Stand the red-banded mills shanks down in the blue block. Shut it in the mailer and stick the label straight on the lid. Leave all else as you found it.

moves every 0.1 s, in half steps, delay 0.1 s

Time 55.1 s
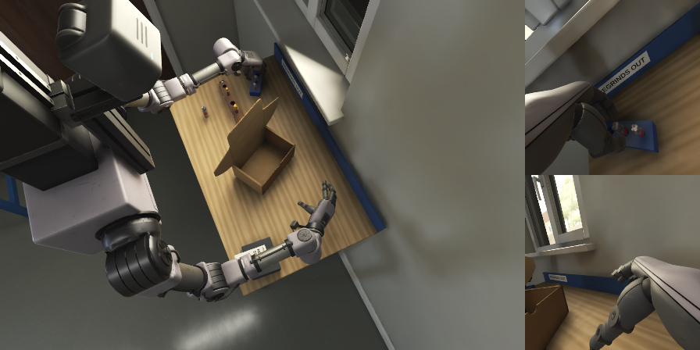C569 R534776336478560577579465550096t515488623i526605624m505606625r484606622l460602603e451743258 L478784474502600502411503455040t515481624i523426625m505426625r489460566l473463559e391733410

L417492441498466500500
L410502433498464500500
L410504433498462502500
L410502435498462502500
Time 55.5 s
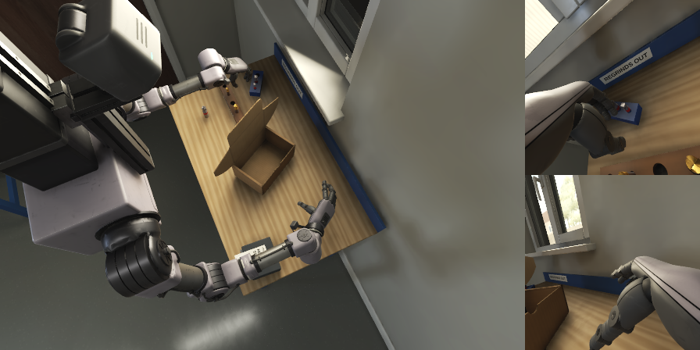C569 R534776335478560577579465550096t515488623i526605624m505606625r484606622l460602603e451743258 L460782461502600501424502435040t515481624i523426625m505426625r489460566l473463559e368735402

L408502433498462500500
L408504433498462500500
L410504435498462502500
L419504441498466502500
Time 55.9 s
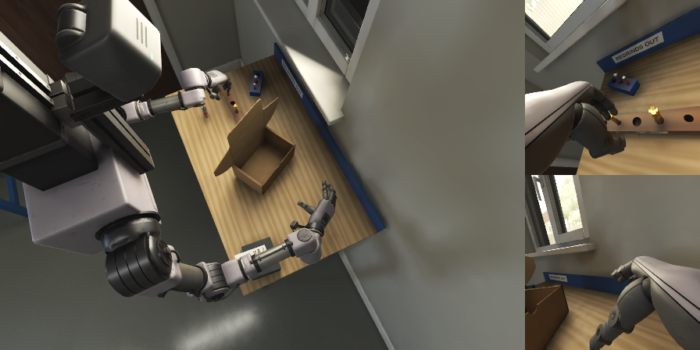C569 R534776335478560577579465550096t515488623i526605624m505606625r484606622l460602603e451743258 L440782447501600501446501416040t515481624i523426625m505426625r489460566l473463559e349733390

L429502448498472502500
L448502463498480502500
L469502478498488500500
L487502491498494500500
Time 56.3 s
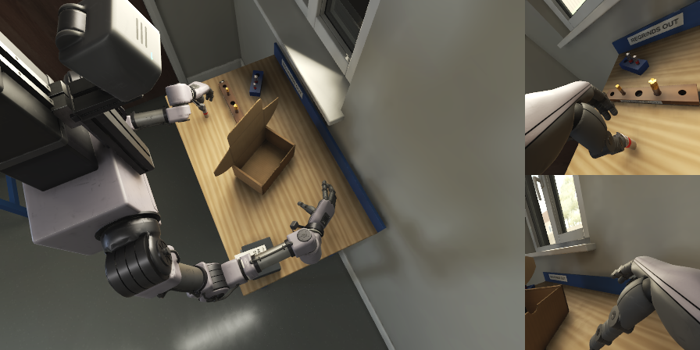C569 R534776335478560577579465550096t515488623i526605624m505606625r484606622l460602603e451743258 L426782437501600500462500407040t515481624i523426625m505426625r489460566l473463559e341731382

L496502496
L500500500
hold
Lt500499500i500501500m500502500
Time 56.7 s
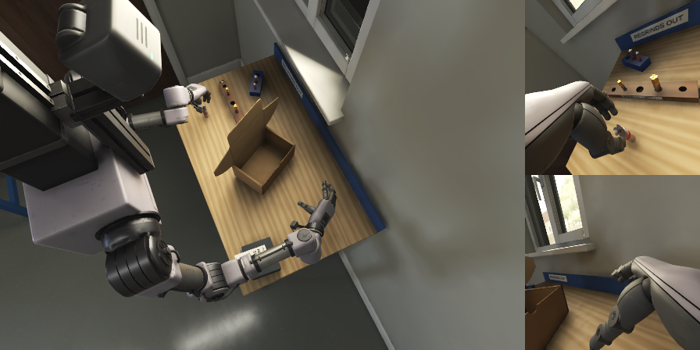C569 R534776335478560577579465550096t515488623i526605624m505606625r484606622l460602603e451743258 L425782436500600499464500407040t515481624i523426625m505426625r489460566l473463559e340731381

L498506502t500495500i500505500m500505500
L496514504t500492500i499508500m500508500
L496526504502498502500t500490500i499510500m500510500
L496532502t500490500i499510500m500510500
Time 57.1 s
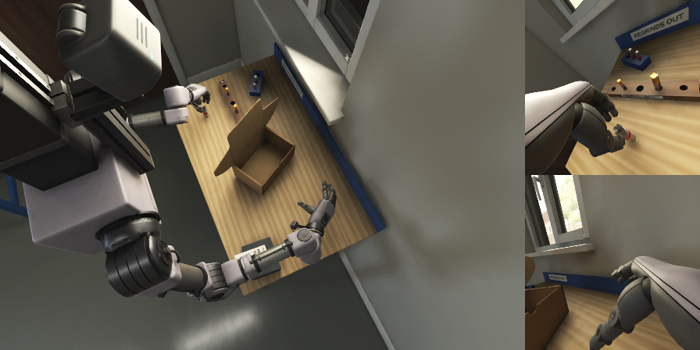C569 R534776335478560577579465550096t515488623i526605624m505606625r484606622l460602603e451743258 L425784437500600500464500407027t515475624i522432625m505432625r489460566l473463559e341731380

L498528500t500495500i500505500m500505500
L500518502t500497500i500504500m500504500
L500508502t500497499i500502499m500502499
Lt501489496i500506498m500505497r500500498l500499498
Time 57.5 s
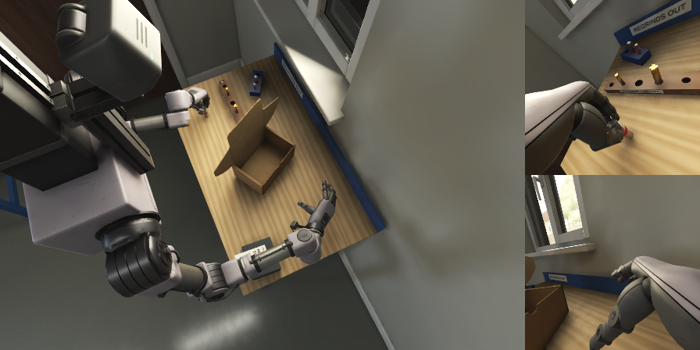C569 R534776335478560577579465550096t515488623i526605624m505606625r484606622l460602603e451743258 L424789438500600500465500406015t515469625i522439626m505440626r489460566l473463559e342732379

Lt502481493i499509497m500508496r500500497l500500497
Lt502481493i499509497m500508496r500500497
Lt502481493i499511496m500509496r500500497l500500498
Lr500500497l500500498
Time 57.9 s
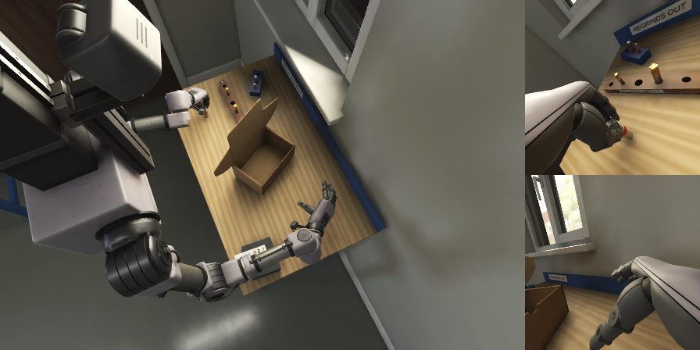C569 R534776335478560577579465550096t515488623i526605624m505606625r484606622l460602603e451743258 L424789437500600500465500406011t515467623i522440625m505441625r489460563l473463557e342732379

Lt502482494r500500497l500500498
Lr500500497l500500498
hold
Lr500499497l500499498
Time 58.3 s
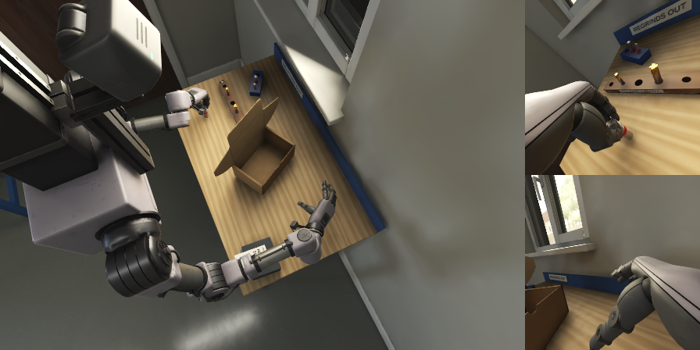C569 R534776335478560577579465550096t515488623i526605624m505606625r484606622l460602603e451743258 L424789437500600500465500406011t515467624i522440625m505441624r489460559l473462554e342732379

L500492500
L500482500
L500464500r500499499l500499499
L502444500
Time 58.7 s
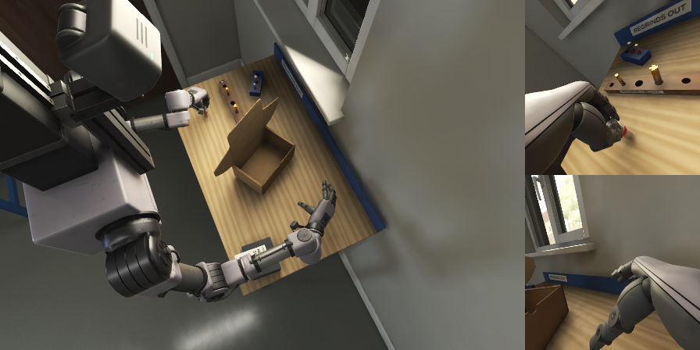C569 R534776335478560577579465550096t515488623i526605624m505606625r484606622l460602603e451743258 L424787437500600500465500406011t515467624i522440625m505441624r488459557l473461552e341731380

L502424502
L508412508500504500500m500509497r500499500l500499499
L530422528500512500500
L553446549498520500500
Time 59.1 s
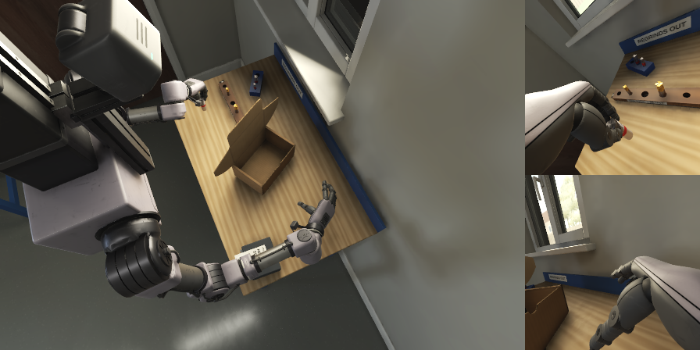C569 R534776335478560577579465550096t515488623i526605624m505606625r484606622l460602603e451743258 L426771438500600501463501407011t515467624i522440625m505441625r488457556l472460551e338725393

L572468562498528500500
L580488568500532500500
L580498570500532500500
L580500570500532500500
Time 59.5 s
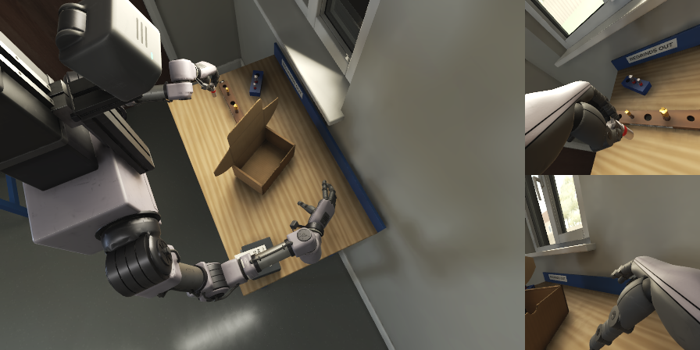C569 R534776336479560577579465550096t515488623i526605624m505606625r484606622l460602603e451743258 L439765450499600500447500415011t515467624i522440625m505441625r488457556l472460551e347724407

L578498570502532500500
L580500570502532498500
L580500570500532498500
L580500570500532500500
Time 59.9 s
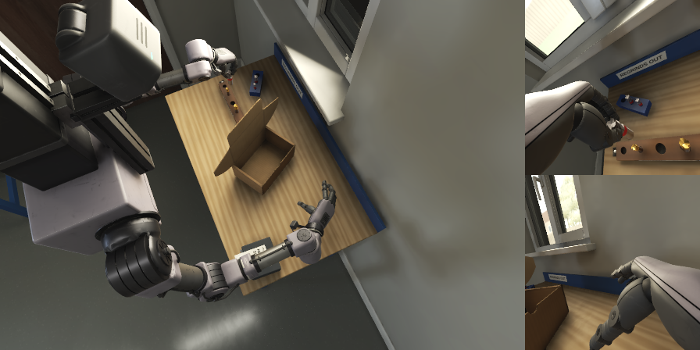C569 R534776335479560577579465550096t515488623i526605624m505606625r484606622l460602603e451743258 L458765467499600500426499433011t515467624i522440625m505441625r488457556l472460551e370728415

L580500568502530500500
L578506566502530498500
L569526558502528498500
L555546549502522500500
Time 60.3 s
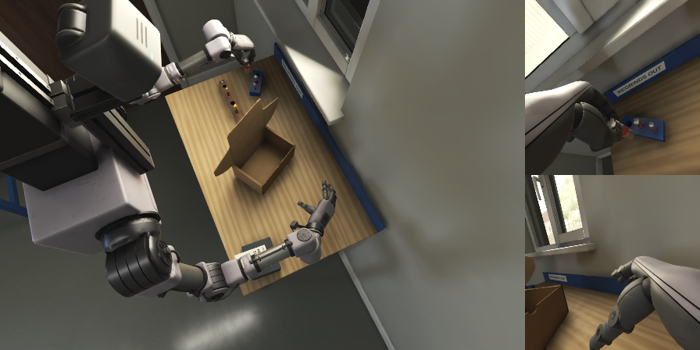C569 R534776335479560577579465550096t515488623i526605624m505606625r484606622l460602603e451743258 L475766481500600500413499451011t515467624i522440625m505441625r488457556l472460551e394726420

L534558528500512500500
L515558509502506500500
L504548500502502500500
L500528498
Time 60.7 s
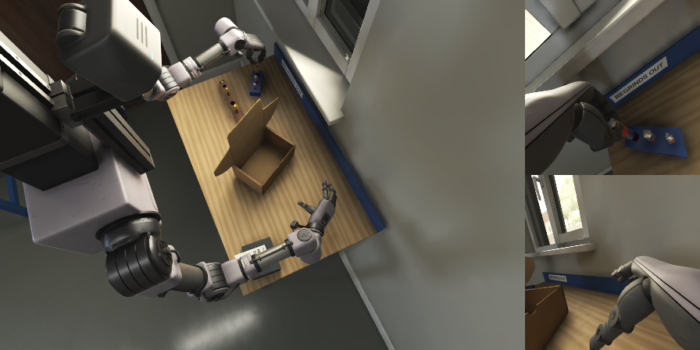C569 R534776335479560577579465550096t515488623i526605624m505606625r484606622l460602603e451743258 L481778487499600500409499459011t515467624i522440625m505441625r488457556l472460551e404724419

L502512500
hold
hold
hold
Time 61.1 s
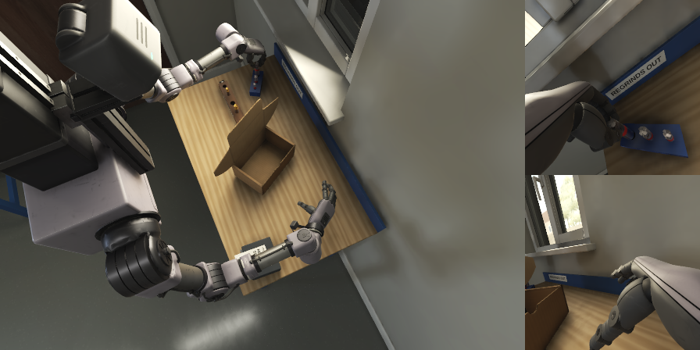C569 R534776335478560577579465550096t515488623i526605624m505606625r484606622l460602603e451743258 L481780487500600500409500459011t515467624i522440625m505441625r488457556l472460551e405725418

L500504500502500500500
L502508500502500498500
L500512500
L500510500
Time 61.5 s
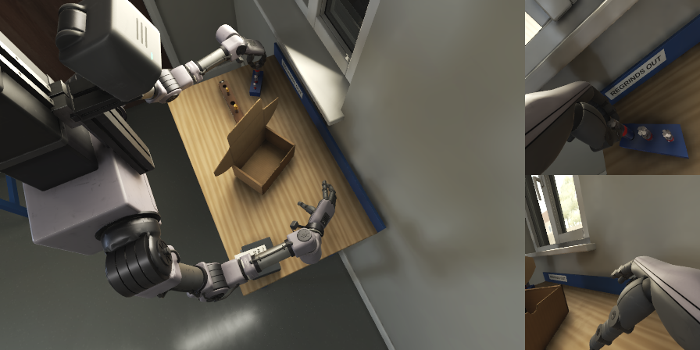C569 R534776335478560577579465550096t515488623i526605624m505606625r484606622l460602603e451743258 L481782486501600501409501459011t515467624i522440625m505441625r488457556l472460551e405725418

L500508500
L500508500
L500506500
L502504500
